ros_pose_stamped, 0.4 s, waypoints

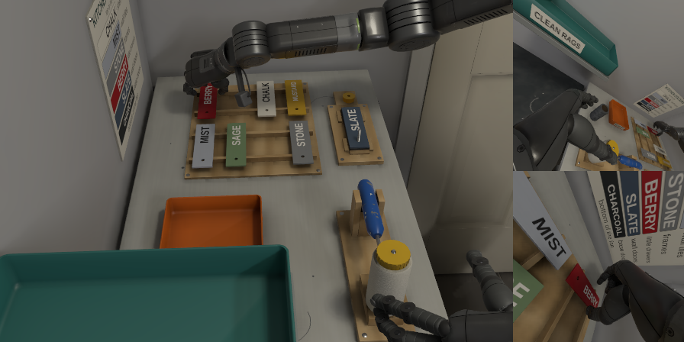R 531 -672 40, -21 -55 -81, 93 -36 0, 30, tips 15 15 125, 15 78 125, 6 43 74, -10 41 66, -22 39 60. L 511 77 232, -6 -94 -33, -98 -1 19, 96, tips 15 12 123, 21 -106 124, 4 -106 125, -13 -107 122, -28 -104 102. Base. Camera 809 358 721, -27 -71 -66, -93 38 -3
right_pose: {position: {x: 0.5310, y: -0.6722, z: 0.0403}, orientation: {x: 0.785, y: 0.538, z: -0.254, w: 0.173}}
right_gripper: {position: 0.0304}
right_thumb: {thumb_x: 0.0151, thumb_y: 0.0153, thumb_z: 0.1245}
right_index: {index_x: 0.0152, index_y: 0.0779, index_z: 0.1255}
right_middle: {middle_x: 0.0063, middle_y: 0.0433, middle_z: 0.0744}
right_ring: {ring_x: -0.0101, ring_y: 0.0407, ring_z: 0.0663}
right_little: {little_x: -0.0217, little_y: 0.0388, little_z: 0.0596}
left_pose: {position: {x: 0.5111, y: 0.0774, z: 0.2324}, orientation: {x: 0.617, y: -0.535, z: 0.349, w: 0.459}}
left_gripper: {position: 0.0960}
left_thumb: {thumb_x: 0.0150, thumb_y: 0.0120, thumb_z: 0.1231}
left_index: {index_x: 0.0211, index_y: -0.1056, index_z: 0.1242}
left_middle: {middle_x: 0.0040, middle_y: -0.1062, middle_z: 0.1253}
left_ring: {ring_x: -0.0126, ring_y: -0.1069, ring_z: 0.1215}
left_little: {little_x: -0.0282, little_y: -0.1044, little_z: 0.1022}
base: {forward: 0.0000, left: 0.0000, turn_left: 0.000}

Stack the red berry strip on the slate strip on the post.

right_pose: {position: {x: 0.5318, y: -0.6721, z: 0.0198}, orientation: {x: 0.785, y: 0.538, z: -0.254, w: 0.173}}
right_gripper: {position: 0.0306}
right_thumb: {thumb_x: 0.0149, thumb_y: 0.0153, thumb_z: 0.1245}
right_index: {index_x: 0.0152, index_y: 0.0781, index_z: 0.1255}
right_ring: {ring_x: -0.0101, ring_y: 0.0408, ring_z: 0.0663}
right_little: {little_x: -0.0214, little_y: 0.0388, little_z: 0.0596}
left_pose: {position: {x: 0.5113, y: 0.0774, z: 0.2323}, orientation: {x: 0.616, y: -0.535, z: 0.350, w: 0.460}}
base: {forward: 0.0000, left: -0.0001, turn_left: 0.000}
